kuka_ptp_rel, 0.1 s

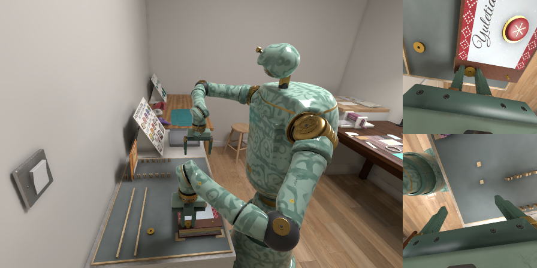R joints 99 35 -101 121 115 -96 26, 387 -113 953, 1 0 -100, 100 -1 1, 110. L joints 52 44 -53 105 103 -124 0, 456 242 870, 0 0 -100, -100 4 0, 25. Torso joints 327. Base. Camera 504 763 1462, -13 -90 -42, -99 12 5

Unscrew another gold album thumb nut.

R: PTP_REL {A1 0.02, A2 0.01, A3 0.00, A4 0.05, A5 0.00, A6 0.00, A7 0.04}
L: PTP_REL {A1 0.45, A2 0.15, A3 -0.64, A4 0.05, A5 0.06, A6 0.24, A7 13.04}
L: GRIP(0.0)
